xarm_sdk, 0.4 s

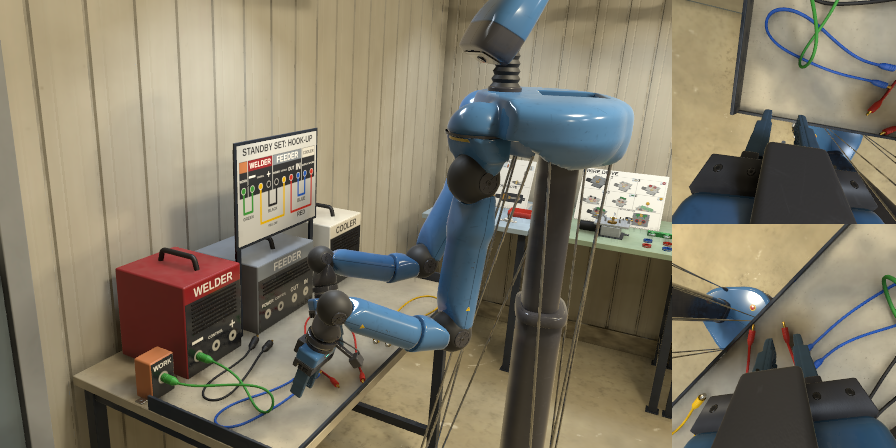R 403 148 961, -25 30 -92, 76 64 0, 27. L 407 399 982, 33 -9 -94, -26 -97 0, 34. Base. Camera 60 1505 1713, 24 -93 -29, -97 -25 3
right.set_servo_cartesian([402.6, 147.8, 960.9, 179.9, -23.3, 130.1])
right.set_gripper_position(242)
left.set_servo_cartesian([407.2, 398.6, 981.9, -179.9, -19.9, -15.0])
left.set_gripper_position(311)
base.move(0.0, 0.0, 0.0)

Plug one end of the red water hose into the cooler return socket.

right.set_servo_cartesian([399.4, 150.3, 929.6, 179.9, -23.4, 130.1])
left.set_servo_cartesian([407.5, 398.4, 981.8, -179.8, -19.9, -15.0])
